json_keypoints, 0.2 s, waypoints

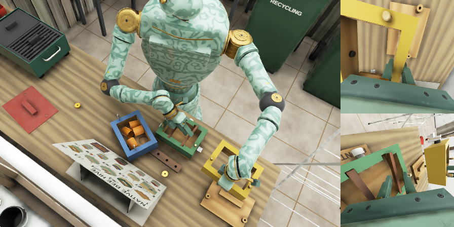R 450 122 99, 28 70 -65, 34 56 75, 30. L 646 302 158, 0 0 -100, 91 -42 0, 22. Base. Camera 940 78 1175, -47 -5 -88, -22 97 7
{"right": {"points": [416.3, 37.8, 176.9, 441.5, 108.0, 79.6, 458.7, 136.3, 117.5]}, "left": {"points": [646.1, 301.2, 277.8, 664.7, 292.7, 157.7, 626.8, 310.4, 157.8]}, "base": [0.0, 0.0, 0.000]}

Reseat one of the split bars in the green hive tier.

{"right": {"points": [417.9, 43.0, 166.1, 443.1, 113.1, 68.7, 460.3, 141.4, 106.6]}, "left": {"points": [646.4, 301.0, 279.0, 654.4, 297.5, 158.9, 636.2, 306.0, 159.1]}}
